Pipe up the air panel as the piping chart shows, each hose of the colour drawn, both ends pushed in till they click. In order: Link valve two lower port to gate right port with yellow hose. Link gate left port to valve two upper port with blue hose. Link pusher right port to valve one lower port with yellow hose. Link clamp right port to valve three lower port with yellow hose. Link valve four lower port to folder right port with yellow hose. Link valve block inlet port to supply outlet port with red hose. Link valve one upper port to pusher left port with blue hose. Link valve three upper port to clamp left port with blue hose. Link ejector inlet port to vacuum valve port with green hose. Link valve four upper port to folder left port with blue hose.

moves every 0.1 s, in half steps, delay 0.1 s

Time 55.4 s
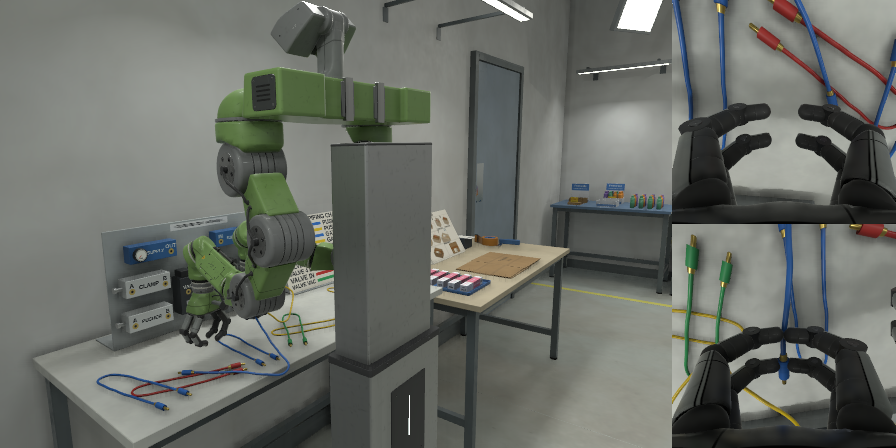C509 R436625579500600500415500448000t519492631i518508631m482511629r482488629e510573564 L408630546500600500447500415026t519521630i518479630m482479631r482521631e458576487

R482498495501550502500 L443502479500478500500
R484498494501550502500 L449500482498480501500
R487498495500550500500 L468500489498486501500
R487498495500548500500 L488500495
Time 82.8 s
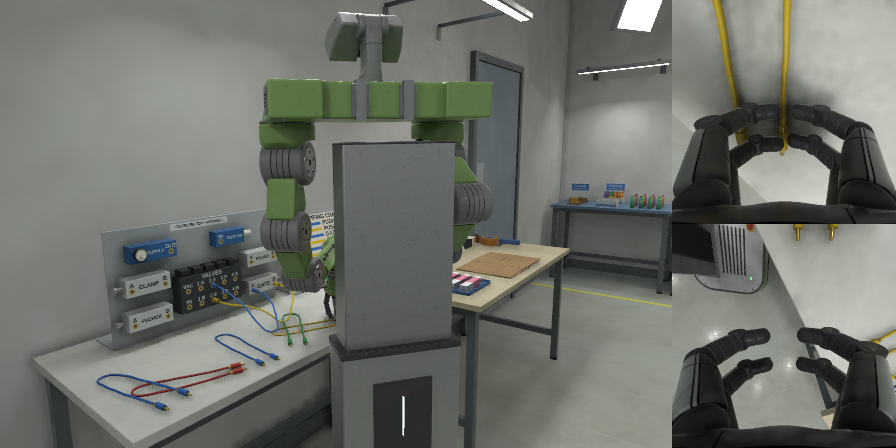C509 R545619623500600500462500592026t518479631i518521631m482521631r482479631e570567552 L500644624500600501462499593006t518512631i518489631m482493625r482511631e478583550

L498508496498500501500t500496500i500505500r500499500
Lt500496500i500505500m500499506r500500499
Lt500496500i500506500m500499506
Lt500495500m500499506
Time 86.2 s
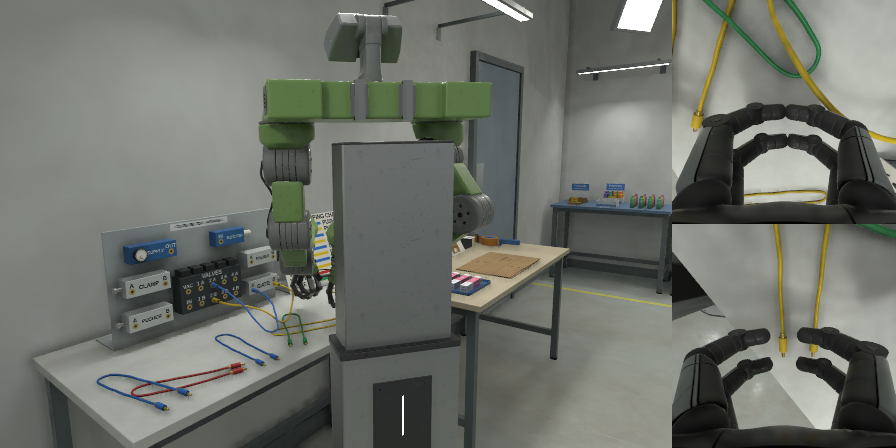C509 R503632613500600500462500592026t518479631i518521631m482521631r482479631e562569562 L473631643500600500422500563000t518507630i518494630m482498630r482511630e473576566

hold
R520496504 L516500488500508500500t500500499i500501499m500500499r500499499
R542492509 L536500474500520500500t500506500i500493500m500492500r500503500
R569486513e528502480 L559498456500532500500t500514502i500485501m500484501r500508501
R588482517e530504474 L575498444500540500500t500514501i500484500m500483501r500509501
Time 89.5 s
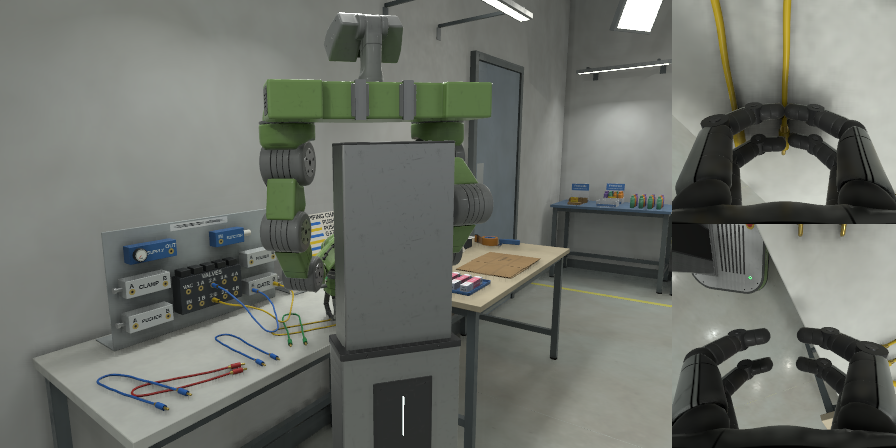C509 R545624623500600500461500592026t518479631i518521631m482521631r482479631e570568551 L500644625500600501461499592000t518507632i518493632m482495625r482513631e478583550

L498510496t500499498i500502498m500499505r500499499
Lm500500505
Lt500499499
hold
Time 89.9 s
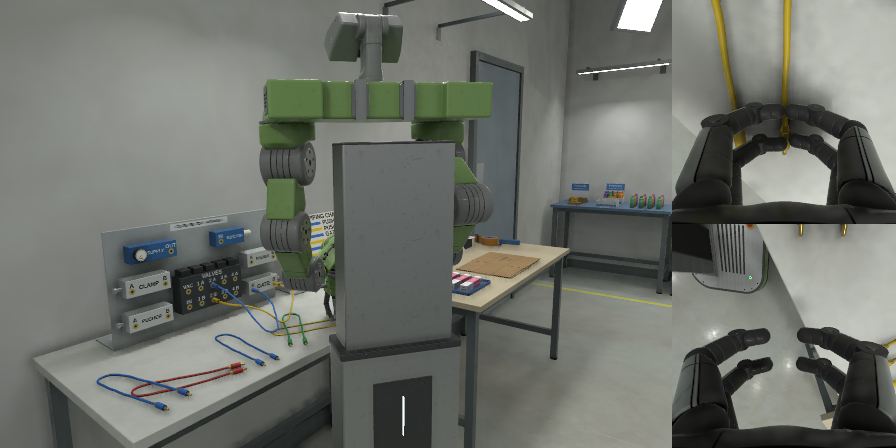C509 R545624623500600500461500592026t518479631i518521631m482521631r482479631e570568551 L500644625500600501461499592000t518508631i518493632m482497625r482514631e478583550

Lm500499505
Lm500499506r500498499
L498508496m500499506
L498502496t500499499r500498499
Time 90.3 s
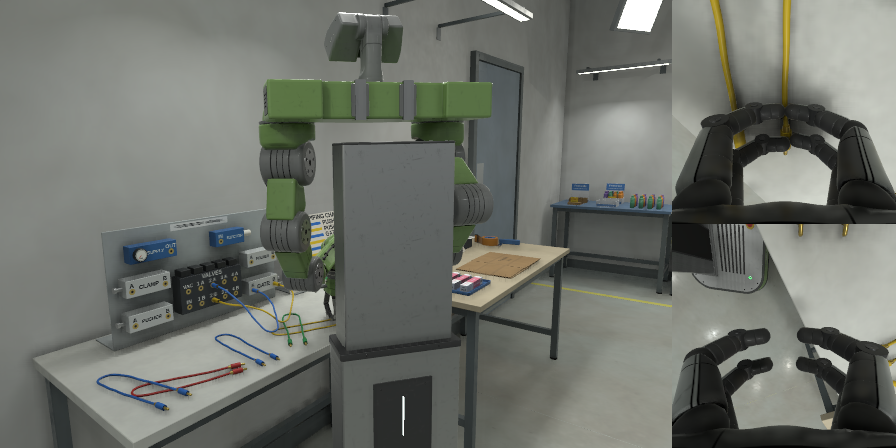C509 R545624623500600500461500592026t518479631i518521631m482521631r482479631e570568551 L500644625501600502461499592000t518508631i518493632m482500625r482515632e478583550

R497500499 L498494496m500499506
R488502497 L495476498498496501500m500498505
R472504493 L487460504498492501500t500491494i500513492m500507496r500486492
R441508484 L461456526500480500500t500484488i500524481m500519483r500476483
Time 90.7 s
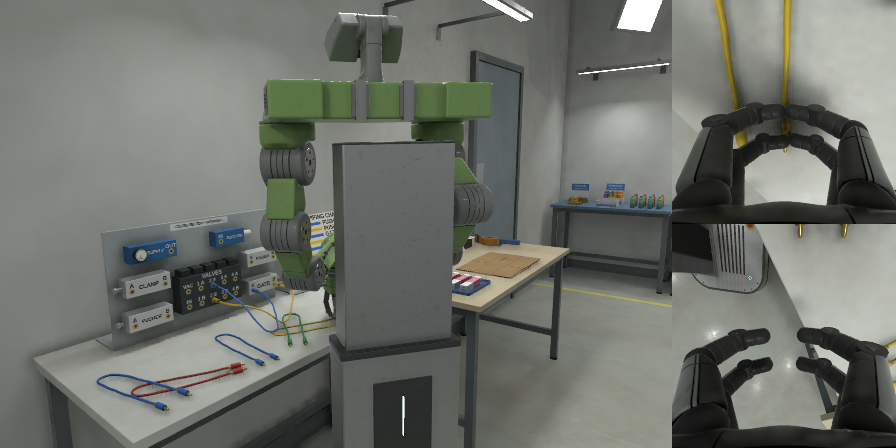C509 R543625623500600500461500592026t518479631i518521631m482521631r482479631e570569552 L499641625500600501459499591000t518508631i518494631m482499631r482513631e478582550

R413514476 L437466544500466500500t500479483i500530472m500526473r500470475
R399518471 L421474556498458501500i500529473m500525475r500472477e489488550
R397518472501502502500 L417478558498456501500m500525476e486488554
R396518473 L422482555501460502500i500529474
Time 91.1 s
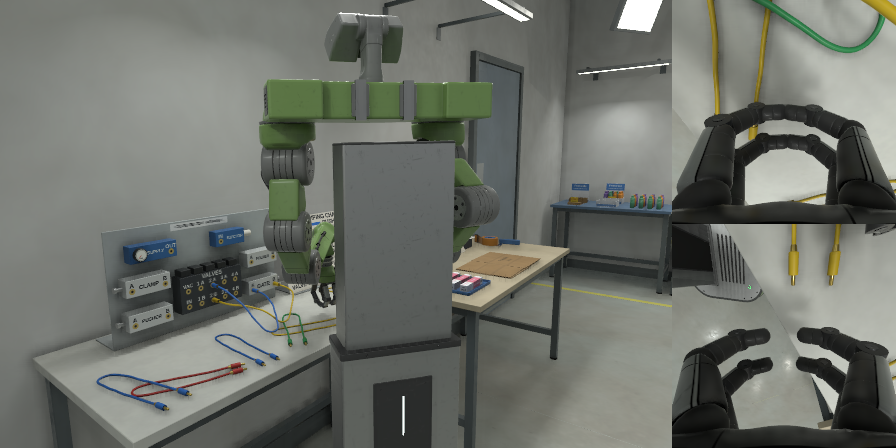C509 R525628618501600500461500592026t518479631i518521631m482521631r482479631e568569556 L485634635500600500438500578000t518505629i518496630m482499629r482510629e476579560

R398516474 L436484547501466502500t500484487i500525479m500522481r500477482
R417512476 L461490526501478502500t500488490i500520484m500517486r500482487
R441508480 L484494508t500492494i500514490m500511491r500487492
R470504488 Lt500496496i500508494m500505495r500493496
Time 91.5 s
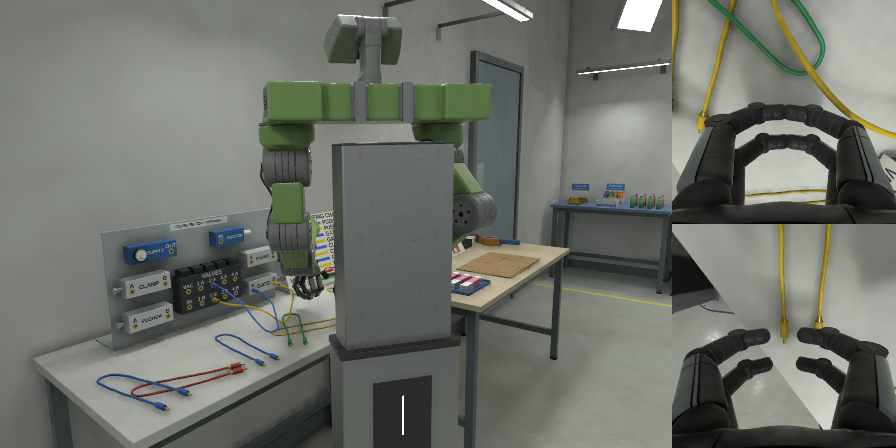C509 R507631614501600500462500592026t518479631i518521631m482521631r482479631e563570561 L474632643500600500423500564000t518505629i518496630m482499629r482510629e473577566

Lt500501499i500501498m500499499r500500499
Lt500502499i500499499m500497500r500503500
L502500499t500501500i500499500
hold
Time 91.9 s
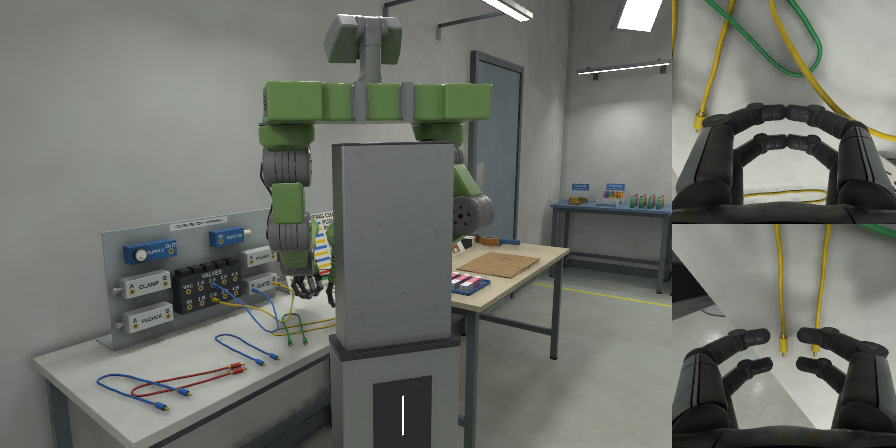C509 R503631613500600500462500592026t518479631i518521631m482521631r482479631e562570562 L474631643499600500423499563000t518508629i518494629m482497629r482511629e473577566

Lt500496498i500505496m500505497r500495497
R512498501 L511500490500504500500t500498498i500504497m500504498r500495498
R535494508 L529504477500514500500t500505500i500496500m500496501r500501500
R564490513 L552506461500528500500t500513502i500486502m500486503r500508502
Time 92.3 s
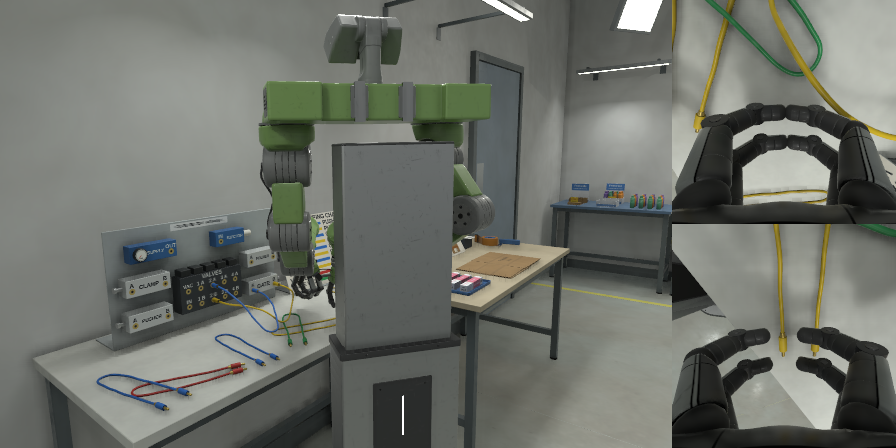C509 R505631613500600500462500592026t518479631i518521631m482521631r482479631e563570561 L475632642500600500424500565000t518508629i518495628m482497628r482510628e474577564

R587486518 L574508446500538500500t500514503i500483503m500483503r500510503
R600484523 L584512439499544498500t500509501i500487502r500508502
R605484524e522504472 L587516436499546498500t500503500i500494501r500504501e508506476
R588486522 L570524448499538498500i500499500m500498500r500501500
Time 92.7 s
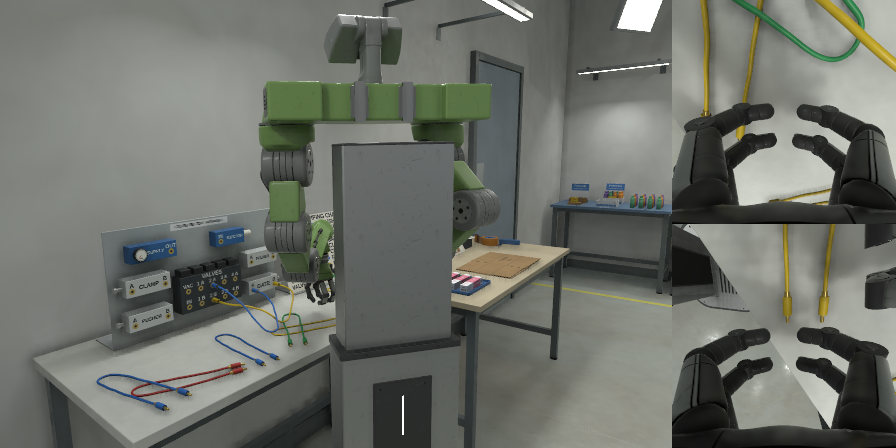C509 R524628618499600500462500592026t518479631i518521631m482521631r482479631e570569555 L491634631500600500446500584026t518521631i518480631m482482631r482519630e478580554

R560490513 L544536467501524497500t500499500i500501500
R530494507 L521542483499512498500
R511498504 L505538493t500498500
L501528497i500501500r500499500
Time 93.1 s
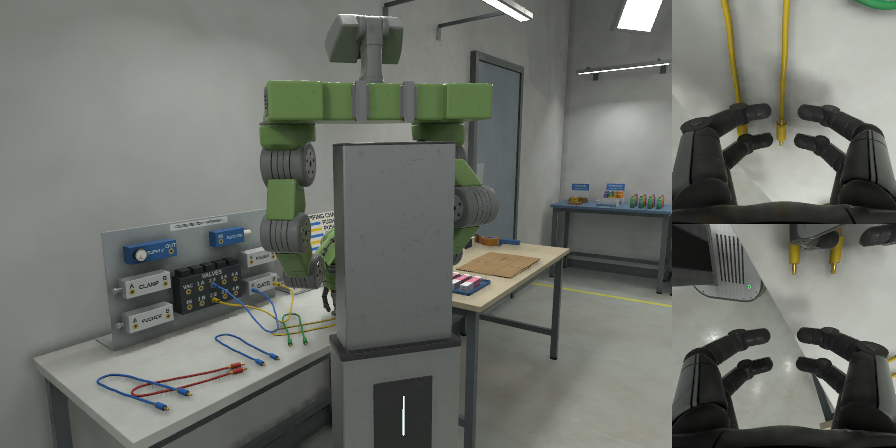C509 R535627621499600500462500592026t518479631i518521631m482521631r482479631e570569553 L499641625500600500460500591025t518521631i518480631m482480631r482520630e478582551

L499518498502500499500m500501500
R501498497 L499510498
Lt500499500i500501500
hold
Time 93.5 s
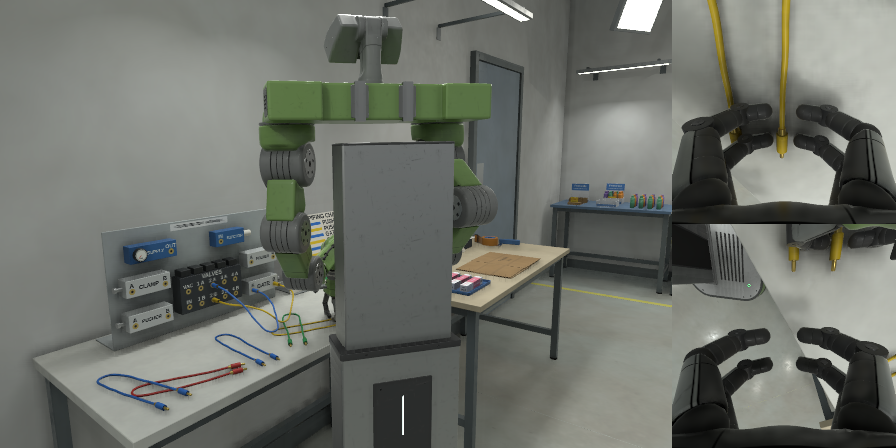C509 R535627621500600500462500592026t518479631i518521631m482521631r482479631e570569553 L499645625500600500460500592023t518519631i518481631m482481631r482519630e478583551

hold
hold
L501502497
L500504496
L500504496
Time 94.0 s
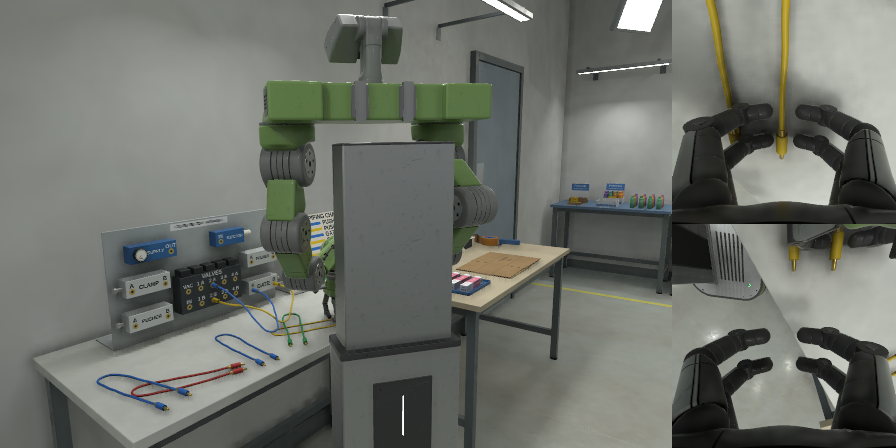C509 R535627621500600500462500592026t518479631i518521631m482521631r482479631e570569553 L499646625500600500460500592021t518518631i518481631m482481631r482519630e478583551

L498506496
L498508496
L499498498
hold
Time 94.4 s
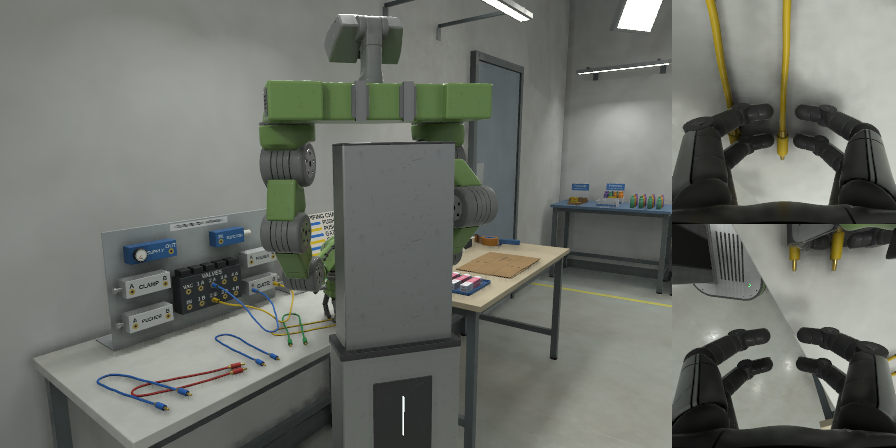C509 R535627621500600500462500592026t518479631i518521631m482521631r482479631e570569553 L499646625500600500460500592020t518518630i518482630m482482630r482519630e478583551

hold
hold
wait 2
Lt500497500i500504500m500504500r500496500
Lt500496500i500505500m500505500r500495500
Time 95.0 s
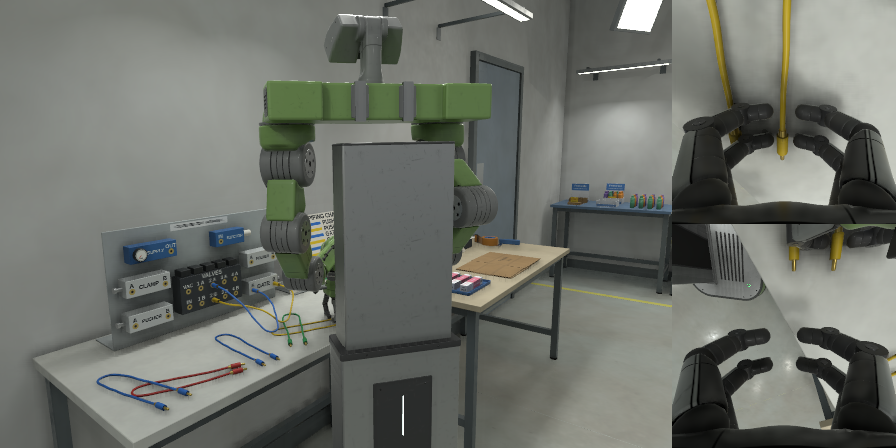C509 R535627621500600500462500592026t518479631i518521631m482521631r482479631e570569553 L499646625500600500460500592021t518518630i518481631m482482631r482519630e478583550

Lt500496500i500505500m500505500
Lt500497500i500505500m500505500r500495500
Lt500497500i500505500m500505500r500495500
Lt500497500i500505500m500501500r500500501
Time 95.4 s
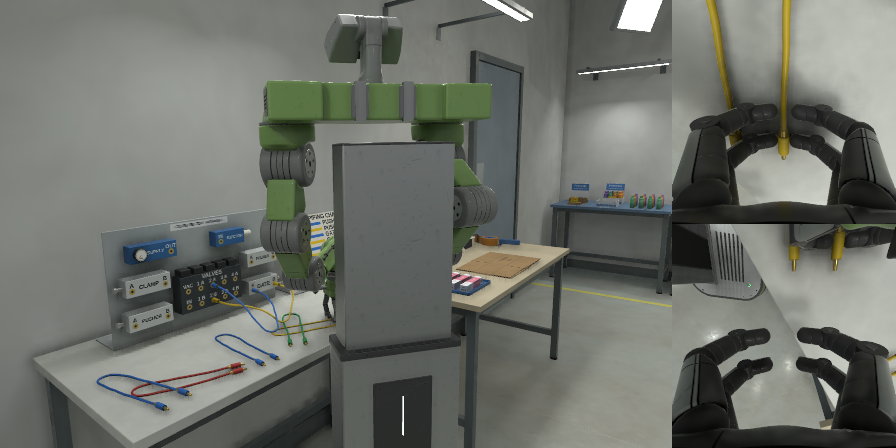C509 R535627621500600500462500592026t518479631i518521631m482521631r482479631e570569553 L499646625500600500460500592011t518514630i518487631m482486631r482514631e478583551

Lt500497500i500505500r500501500
Lt500496500i500505500m500500499
Lt500496500i500505500
Lt500496500i500506500
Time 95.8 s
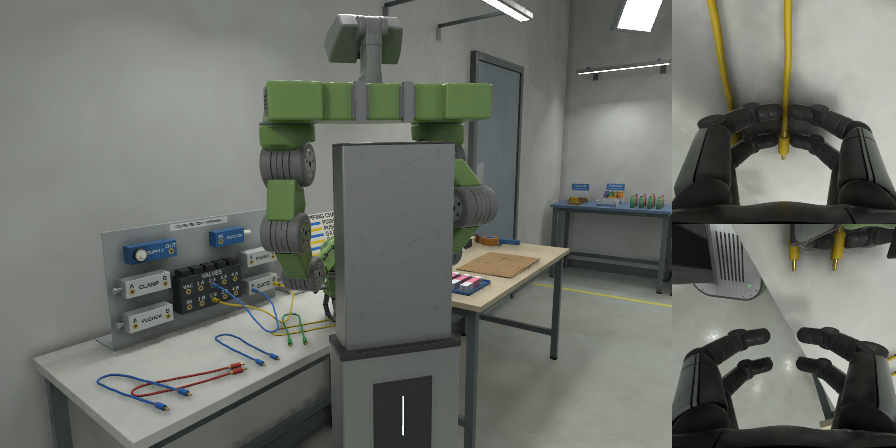C509 R535627621500600500462500592026t518479631i518521631m482521631r482479631e570569553 L499646625500600500460500592003t518511631i518491631m482487631r482514631e478583551

Lt500495499i500506499
Lt500494496i500510494m500509496r500490495
Lt500486489i500522483m500521486r500478486
Lt500479482i500530472m500530476r500470476
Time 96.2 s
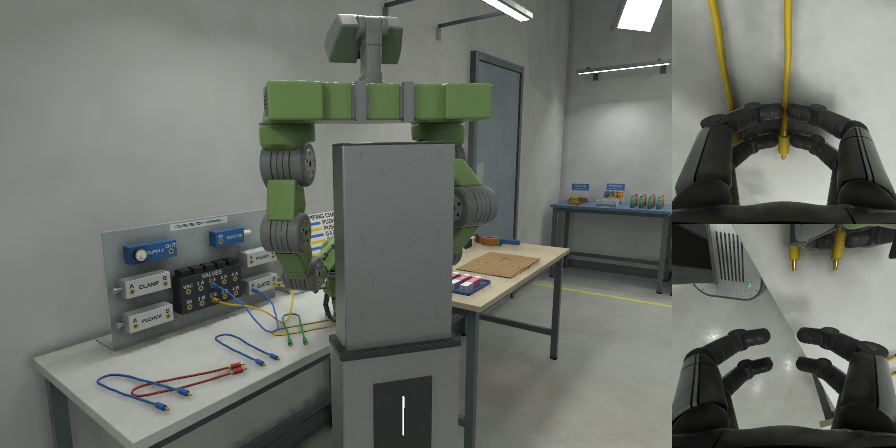C509 R535627621500600500462500592026t518479631i518521631m482521631r482479631e570569553 L499645625500600500460500592001t518509632i518492632m482488630r482513630e478583551

Lt500479482i500531471m500530476r500470476
hold
Lt500480484
Li500531472r500472478
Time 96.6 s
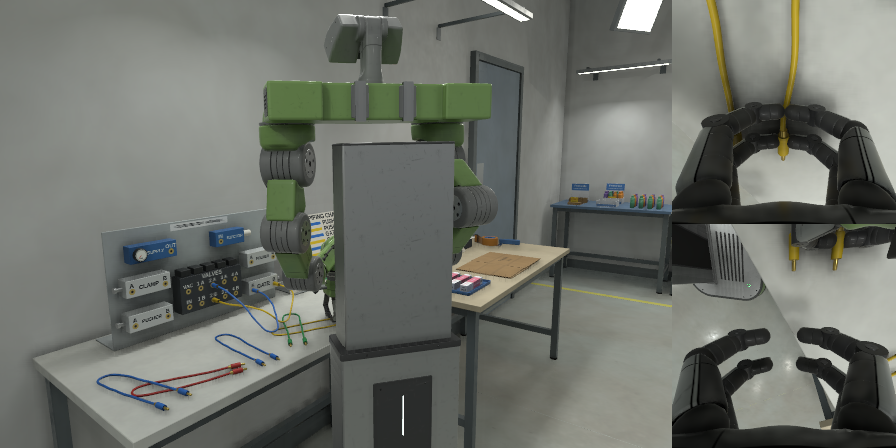C509 R535627621500600500462500592026t518479631i518521631m482521631r482479631e570569553 L499646625500600500460500592000t519508630i518493631m482489629r482511629e478583551

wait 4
L499492498
L499482498
L496466502500498500500
R496500497 L488456508500494500500
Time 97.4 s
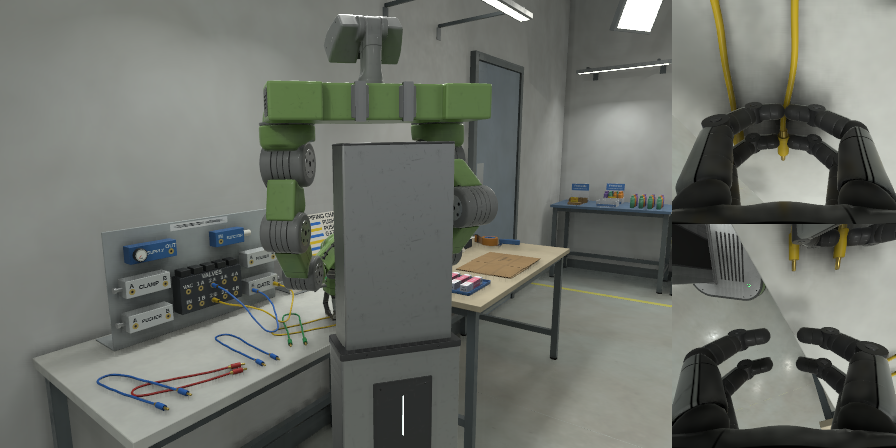C509 R535627621500600500462500592026t518479631i518521631m482521631r482479631e570569553 L499642625500600500459500591000t519508630i518493631m482489629r482511629e478582551

R483502493 L465456524500482500500
R463504489 L441466540500468500500
R434508483 L423476553498460501500
R409512478 L419478557498458501500
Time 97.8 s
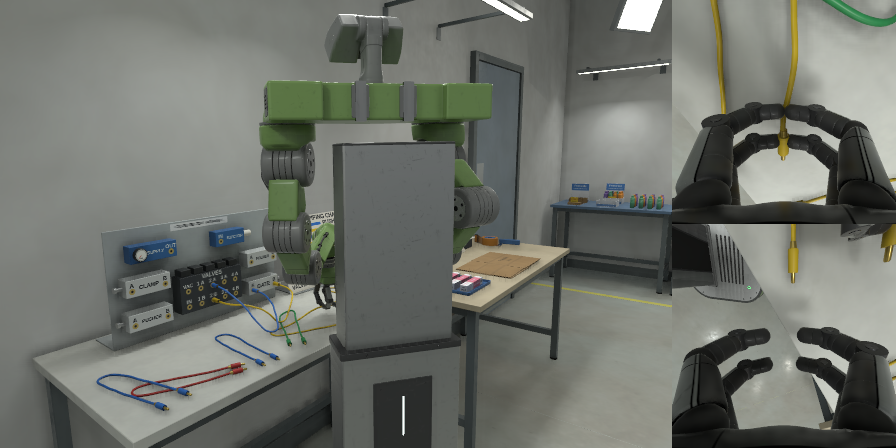C509 R530628620500600500462500592026t518479631i518521631m482521631r482479631e570569554 L490635631500600500445500584000t519508630i518493631m482489629r482511629e477580554

R397514472 L422480555500458500500
R402514472 L433484546501464502500
R419512475 L458488527501478502500
R442508481 L483492511501490502500
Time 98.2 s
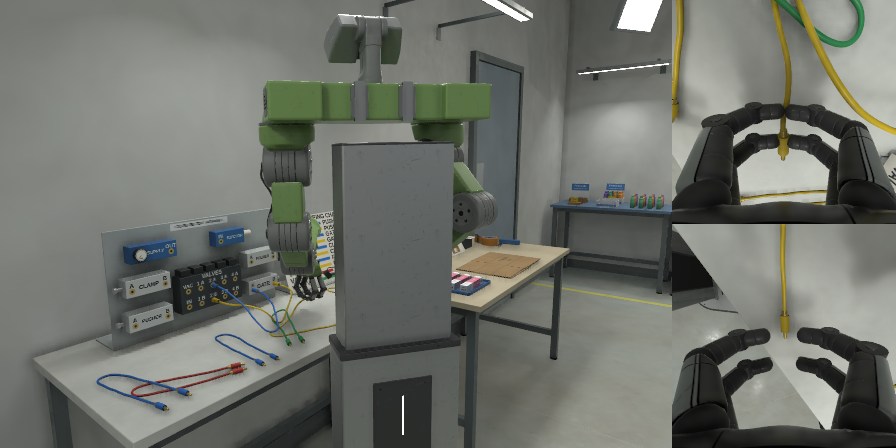C509 R507631614501600500462500592026t518479631i518521631m482521631r482479631e563569561 L474632643501600499424501564000t519508630i518493631m482489629r482511629e473575566

R470502488
hold
hold
hold
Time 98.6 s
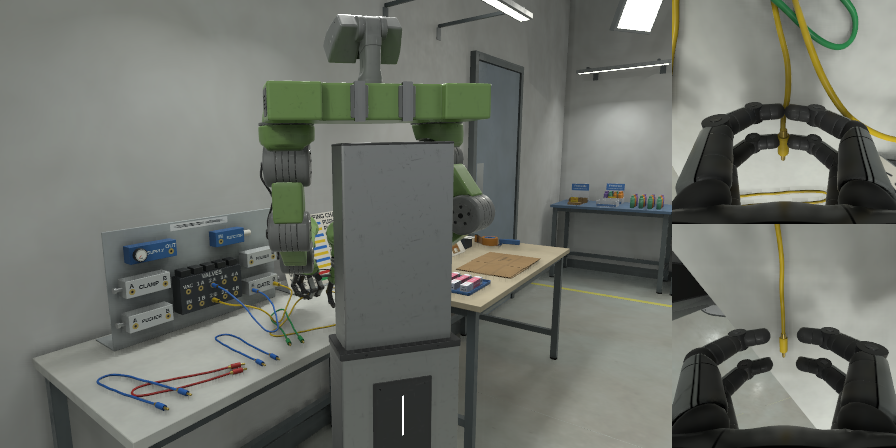C509 R503631612500600500462500592026t518479631i518521631m482521631r482479631e562569562 L474631643500600499423500563000t519508630i518493631m482489629r482511629e473575566

hold
hold
R501514497t500502499i500499499m500499499r500502499
R503530496t500506498i500493497m500493497r500507497
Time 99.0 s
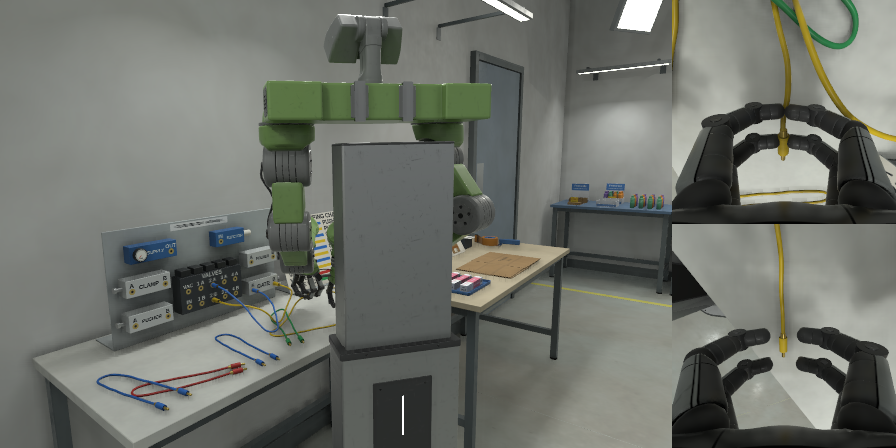C509 R503633613500600500462500592025t518480631i518521630m482521631r482479631e562570562 L474631643500600499423500563000t519508630i518493631m482489629r482511629e473575566

R505544496t500503500i500498500m500498500r500503500
R505548496t500503499i500496498m500496498r500504498
R504544498t500507497i500489495m500489495r500511495
R502532499501502502500t500499500i500498500m500498500r500502500
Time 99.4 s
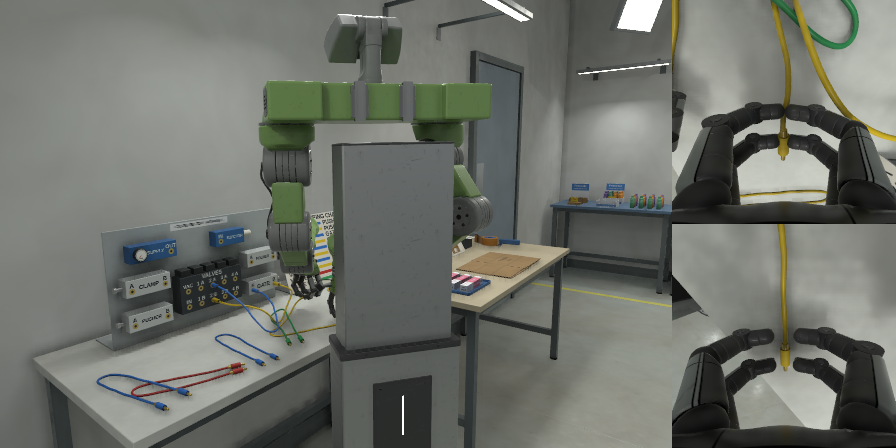C509 R504642612500600500462500592014t518485629i518515628m482515628r482486628e562573562 L474631643500600500423500563000t519508630i518493631m482489629r482511629e473575566

R501520497t500498502i500502503m500503503r500497503
R501510497t500495503i500506504r500493504
R501504497
hold
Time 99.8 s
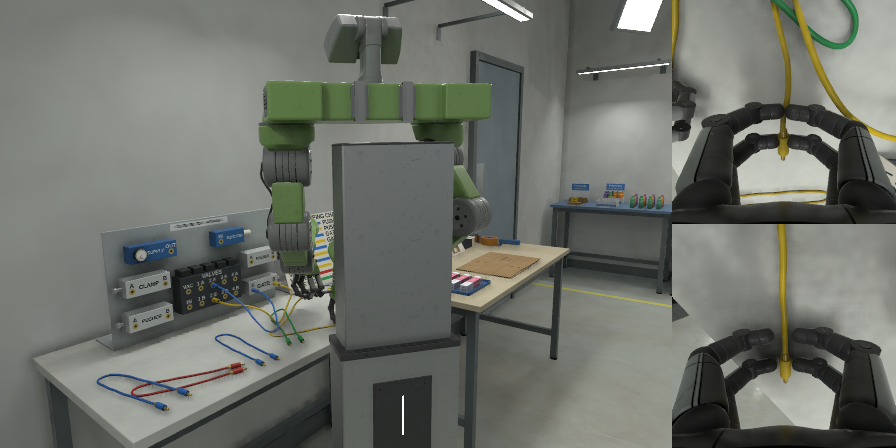C509 R504645612500600500463500593017t518483631i518516630m482517631r482484631e562574562 L474631643500600500423500563000t519508630i518493631m482489629r482511629e473575566

hold
Rt500505500i500498501m500497500r500503500
Rt500506500i500495501m500495500r500505500
R499500498t500506500i500495500m500494500r500505500
Rt500504500i500494500m500494500r500505500
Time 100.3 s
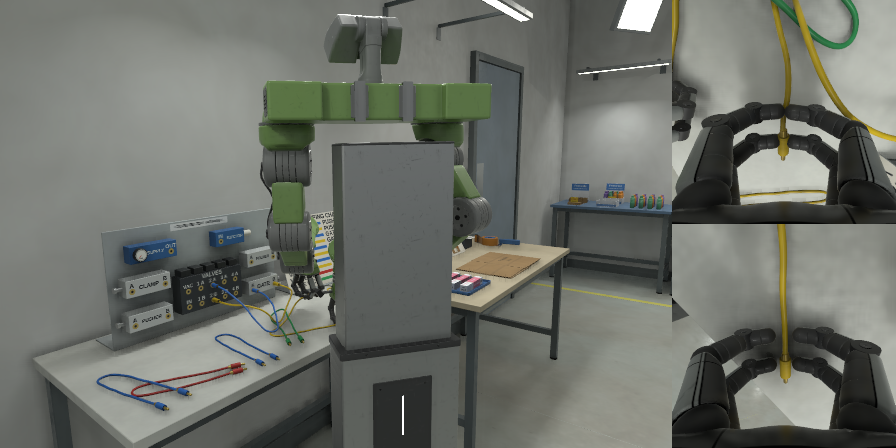C509 R504645612500600500463500593011t518487631i518514631m482515631r482486631e562574561 L474631643500600499423500563000t519508630i518493631m482489629r482511629e473575566

Rt500503500i500494500m500499500r500501500
Rt500503500i500495500
Rt500503500i500494500m500500499r500500499
Rt500504499i500494499
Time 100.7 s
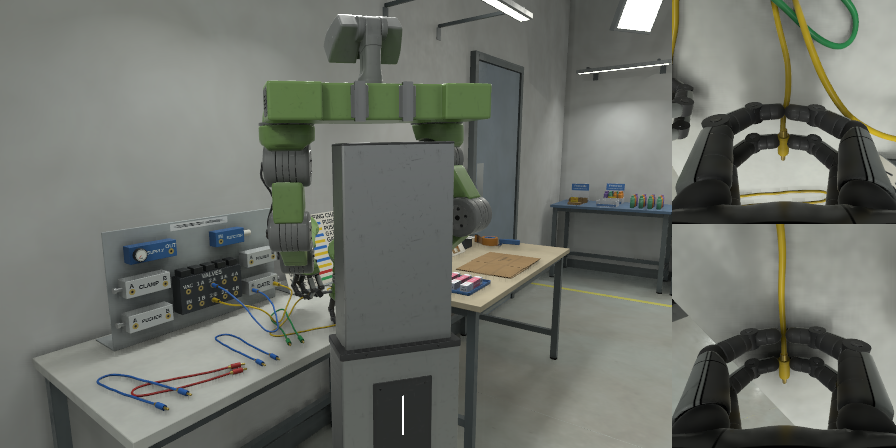C509 R504645612500600500463500593003t518490631i518509631m482513632r482487631e562574562 L474631643500600500423500563000t519508630i518493631m482489629r482511629e473575566

Rt500505499i500494499
Rt500501498i500498498m500499499
Rt500509493i500485490m500486492r500513493
Rt500517487i500474479m500475483r500524483
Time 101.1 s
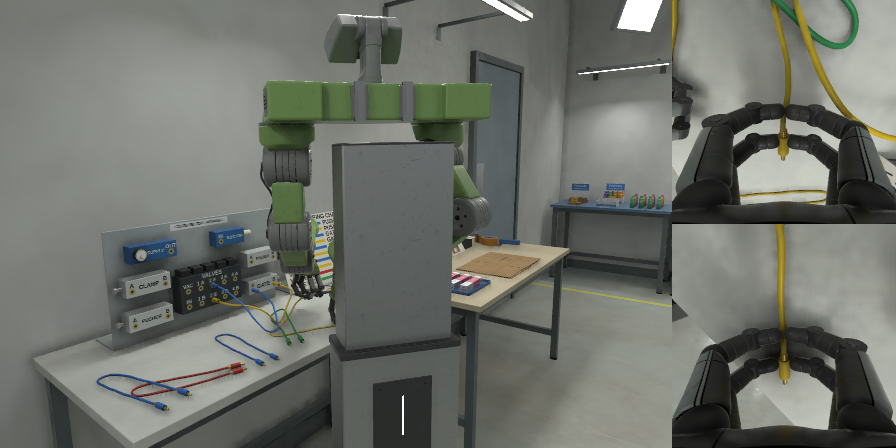C509 R504645612500600500463500593001t518491632i518508633m482513631r482486631e562574562 L474631643500600499423500563000t519508630i518493631m482489629r482511629e473575566

Rt500522482i500468471m500469475r500531475
Rm500471476r500530476
R502500499
hold
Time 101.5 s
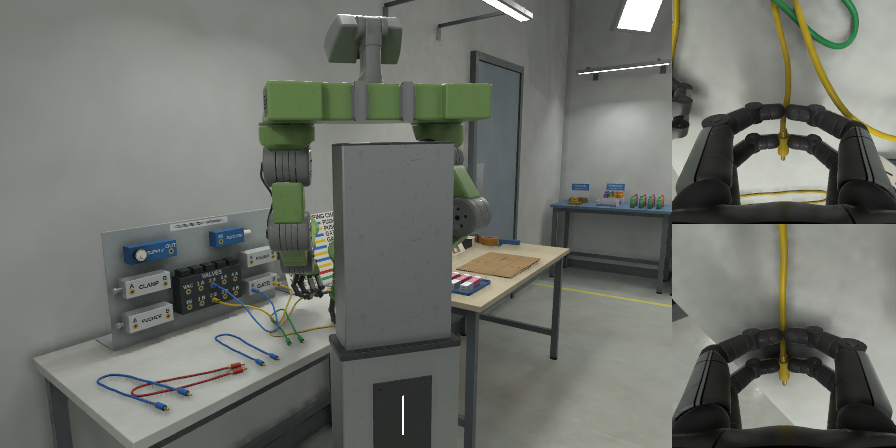C509 R504645612500600500463500593000t518492631i518507631m482510629r482488629e562574562 L474631643500600499423500563000t519508630i518493631m482489629r482511629e473575566

Rm500471477
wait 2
R501498497
R501494497
R499480498
R499468498
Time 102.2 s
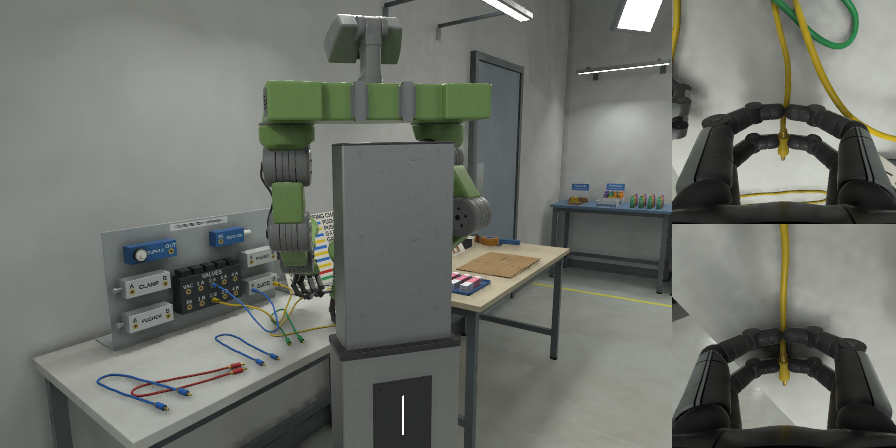C509 R504645612500600500463500593000t518492631i518507631m482510629r482488629e562574561 L474631643500600499423500563000t519508630i518493631m482489629r482511629e473575566

R499462498
R501464497
R502476499
hold
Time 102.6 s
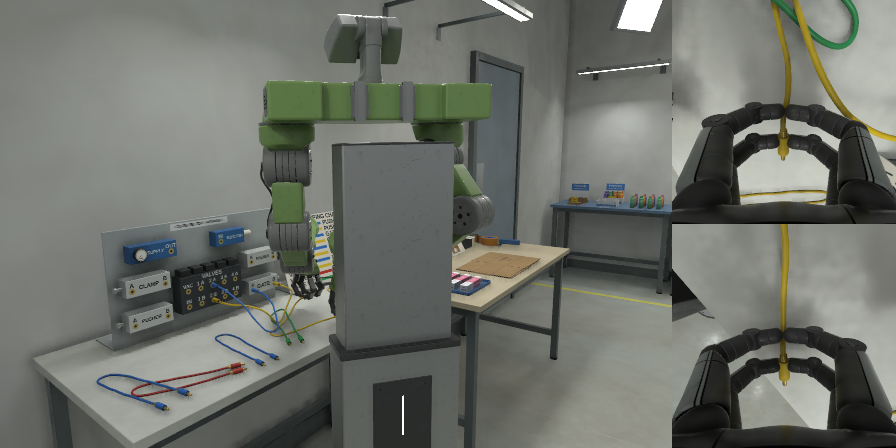C509 R504637612499600500463499593000t518492631i518507631m482510629r482488629e563571561 L474631643500600500423500563000t519508630i518493631m482489629r482511629e473575566

hold
hold
R512500507 L512498507
R528498520 L528498520
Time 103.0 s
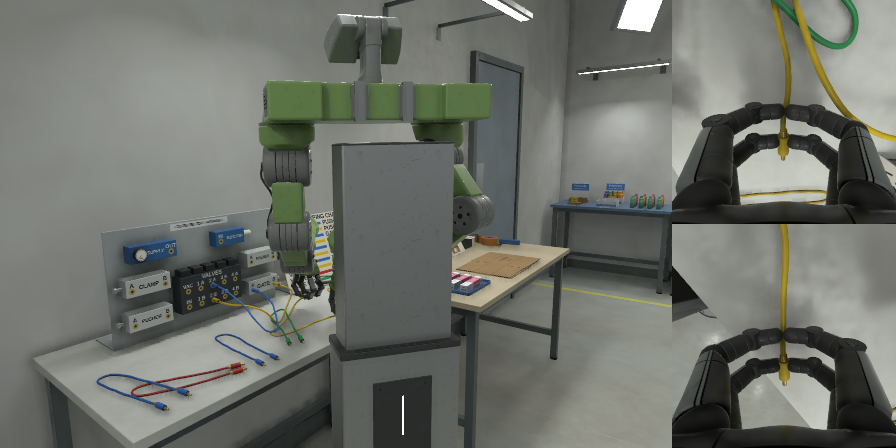C509 R504637612500600500463500593000t518492631i518507631m482510629r482488629e562571561 L474632643500600499423500563000t519508630i518493631m482489629r482511629e473575566

R544498536 L544498536
R557500548 L556500546
R562500550 L560498551
R562500550 L562498550
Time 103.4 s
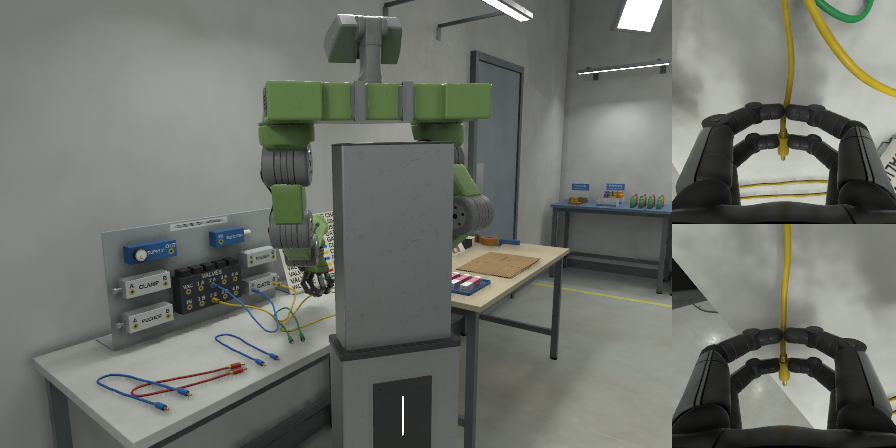C509 R516637622499600500463500593000t518492631i518507631m482510629r482488629e564571562 L485632653500600499423501563000t519508630i518493631m482489629r482511629e477571577

R562498550 L562496550
R560496546501496497500 L559494547502498499500
R552488535501484497500 L538488537502484499500
R544476521502466499500e503506505 L512478525502466499500
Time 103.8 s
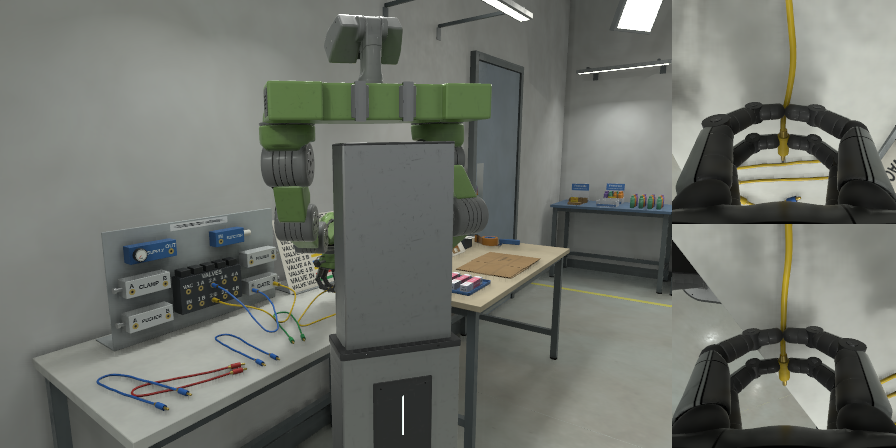C509 R528636632500600499458500591000t518492631i518507631m482510629r482488629e564572564 L496631663500600499420501560000t519508630i518493631m482489629r482511629e483564588

R533460504502444499500e506506495 L480464510503446501500
R526450490501428497500 L459458498503434501500
R519448484499422498500 L461466492502446499500
R510450488499422498500 L474478484499466498500
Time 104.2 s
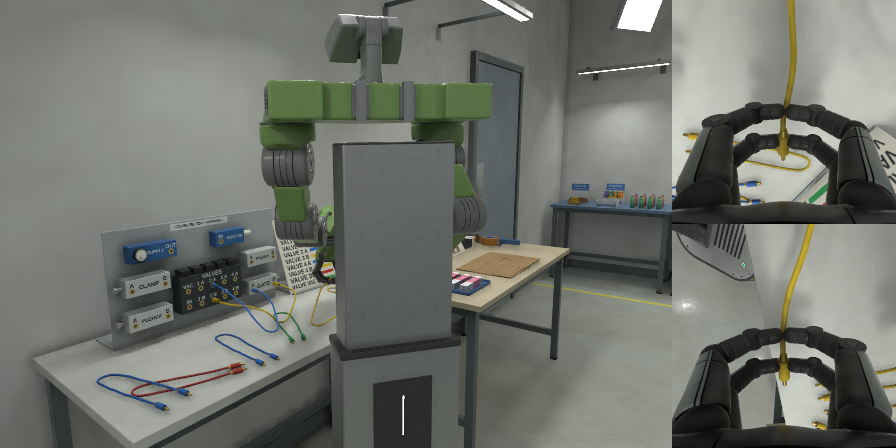C509 R534627632500600500421500561000t518492631i518507631m482510629r482488629e566572562 L491624665500600500403500523000t519508630i518493631m482489629r482511629e481561588

R490452503499430498500 L475474463500474500500
R468454518499440498500 L469468437500474500500
R454456525500446500500 L462464418500472500500
R446456526500450500500 L458460409498470501500e480520423
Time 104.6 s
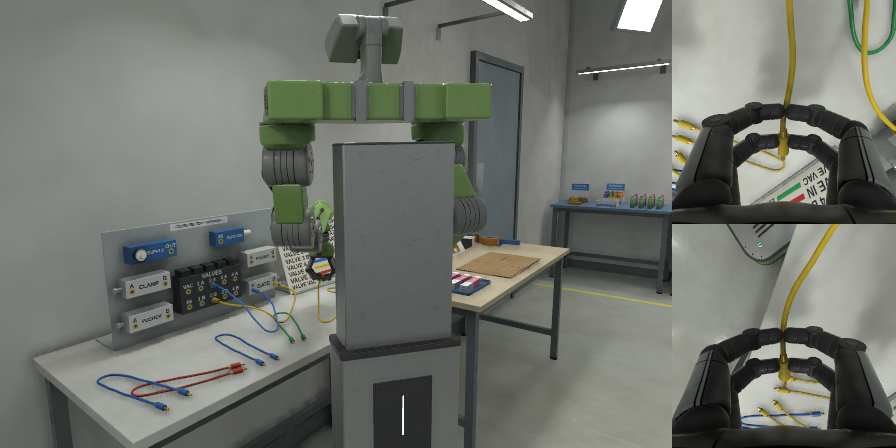C509 R531618634500600500403500523000t518492631i518507631m482510629r482488629e565570564 L486618656500600501400500506000t519508630i518493631m482489629r482511629e478563580

R443456525500450500500 L458458405498468501500
R446458526500452500500 L459460407498468501500
R458468523500462500500 L465468424496474500500
R472476516500474500500 L476476447496482500500
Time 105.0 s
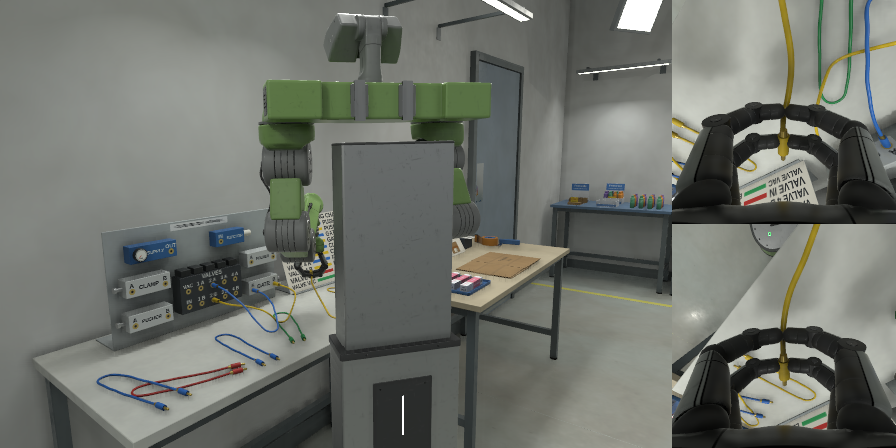C509 R518609641500600500401500485000t518492631i518507631m482510629r482488629e556565576 L477609635500600502402500481000t519508630i518493631m482489629r482511629e474566559

R487488506500486500500 L489488472
L497496490498498501500
hold
L501498497498500501500
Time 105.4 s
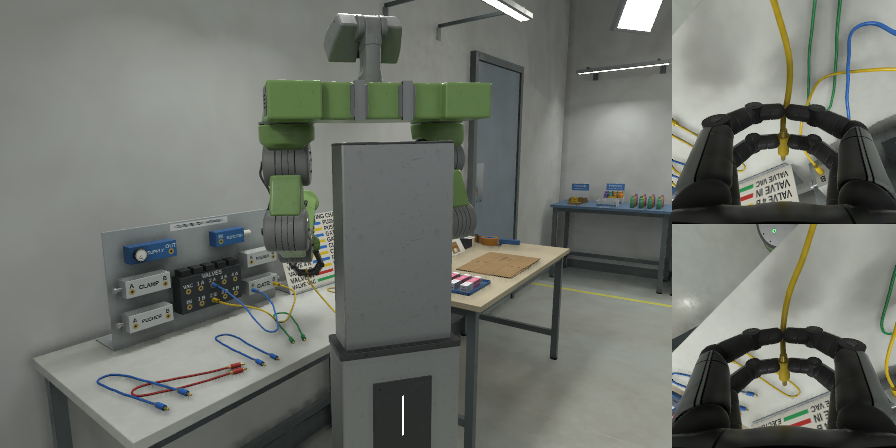C509 R517608642501600500402501478000t518492631i518507631m482510629r482488629e555564578 L475608631500600501403500477000t519508630i518493631m482489629r482511629e474565556

hold
hold
hold
hold
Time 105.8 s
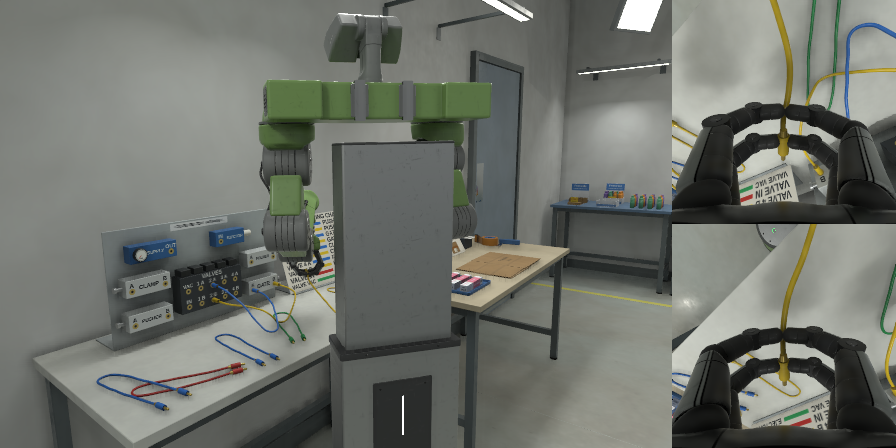C509 R517608642500600500402500479000t518492631i518507631m482510629r482488629e555564578 L475608631499600500403499477000t519508630i518493631m482489629r482511629e474564556

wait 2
B500501502
B500501504
B500502505
B500503506
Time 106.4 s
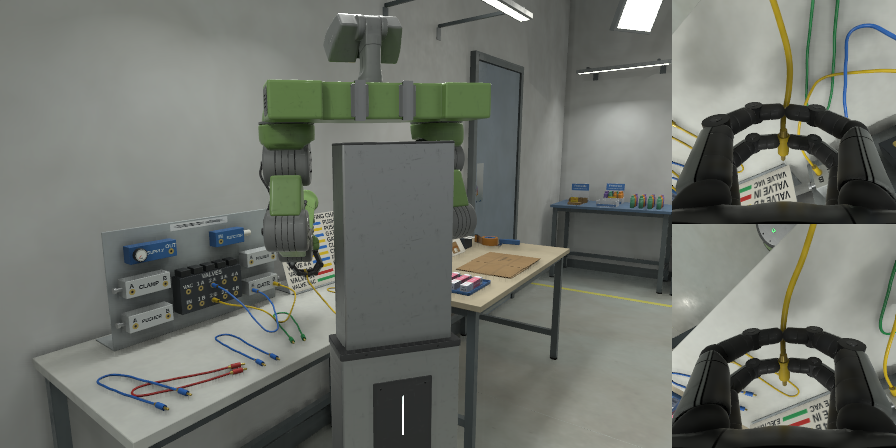C509 R516608642500600500402500478000t518492631i518507631m482510629r482488629e555564578 L474608631499600500403499476000t519508630i518493631m482489629r482511629e473564556

B500503507
B501503509
B501504510
B500505511
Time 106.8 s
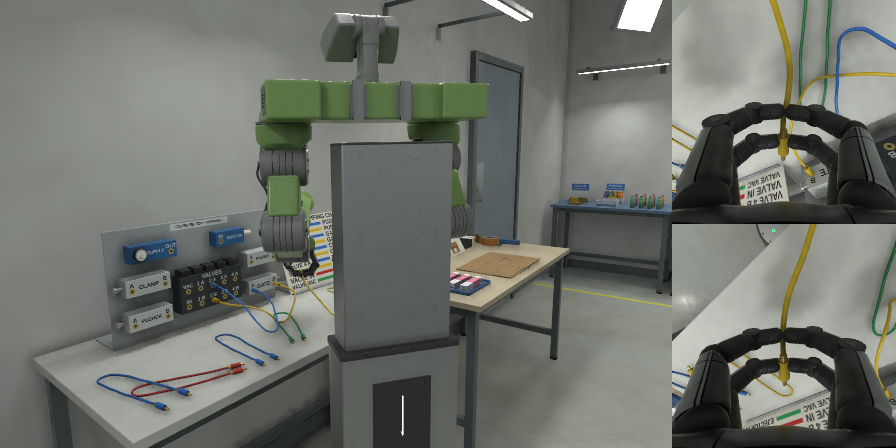C509 R511608641500600500403500475000t518492631i518507631m482510629r482488629e552564578 L469608629499600500404499474000t519508630i518493631m482489629r482511629e471564554

B500505512
B500505514
B500505515
B500506515
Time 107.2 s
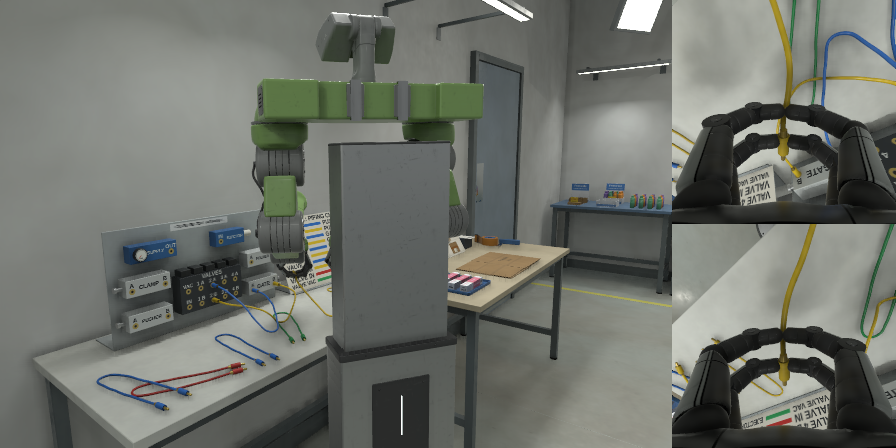C509 R505608640500600500404500472000t518492631i518507631m482510629r482488629e548564579 L464608627499600500404499470000t519508630i518493631m482489629r482511629e468564552

B501506516
B501506516
B501506517
B500507517
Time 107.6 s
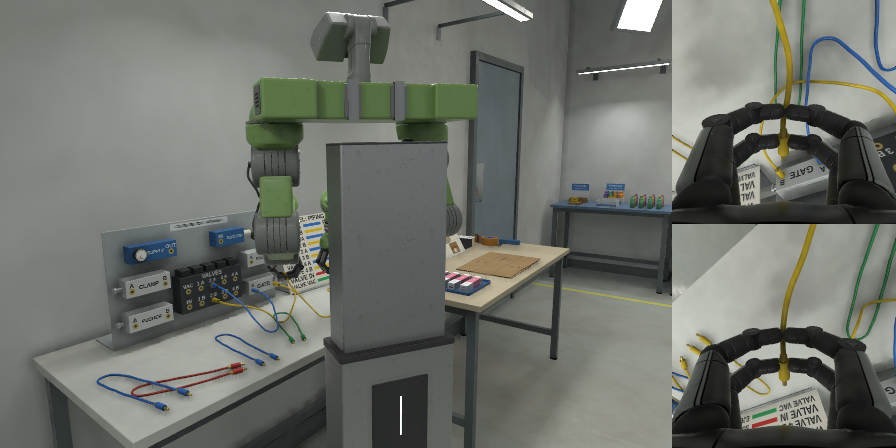C509 R497608638500600500405501468000t518492631i518507631m482510629r482488629e543564579 L457608623499600500406499466000t519508630i518493631m482489629r482511629e465564549

B500507518
R501498497 B500507518
B501507519
B501507518
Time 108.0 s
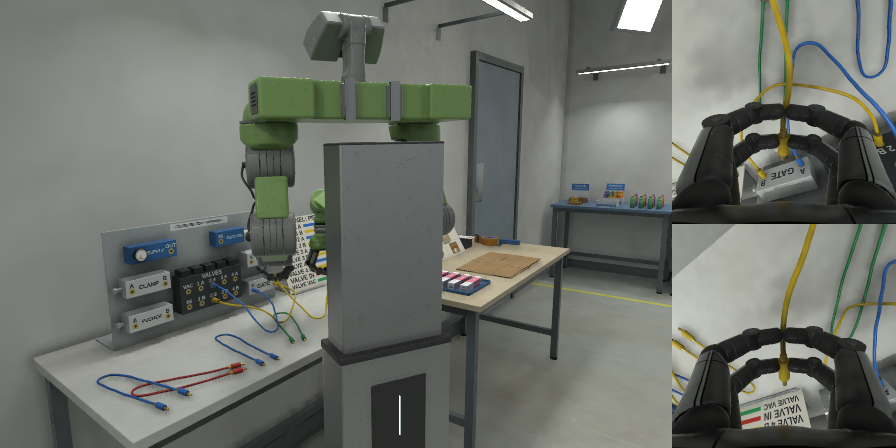C509 R487608636500600500408501462000t518492631i518507631m482510629r482488629e536564580 L448608618499600500408499460000t519508630i518493631m482489629r482511629e459564544

B501507518
B500507518
B500507518
L503498496 B500507517
